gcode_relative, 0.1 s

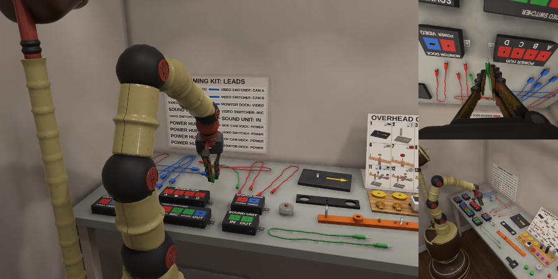R 543 54 928, 32 9 -94, -28 96 -1, 10. Base. Camera -564 -446 1489, 86 40 -33, 41 -91 -4

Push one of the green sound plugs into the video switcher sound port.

G91 G1 X-19.9 Y8.1 Z0.5 A0.6 B-2.6 C-1.9 S7.6
